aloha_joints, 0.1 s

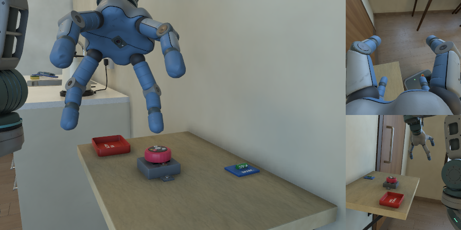R joints -35 78 8 100 62 37 149, 287 -337 204, -36 -62 -69, -48 76 -44, 146, tips 0 -82 158, 83 0 158, 0 83 158, -83 0 158. Torso joints 541. Base. Camera 126 -651 250, 61 77 -21, 79 -62 0
[-0.606, 1.370, 0.143, 1.740, 1.081, 0.651, 2.607, 0.91, 0.000, -0.082, 0.158, 0.083, 0.000, 0.158, 0.000, 0.083, 0.158, -0.083, 0.000, 0.158, 0.541, 0.000, 0.000, 0.000]

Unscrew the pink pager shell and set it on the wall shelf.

[-0.663, 1.539, -0.027, 1.880, 0.695, 0.705, 2.713, 0.79, 0.000, -0.071, 0.158, 0.072, 0.000, 0.158, 0.000, 0.072, 0.158, -0.072, 0.000, 0.158, 0.541, 0.000, 0.000, 0.000]
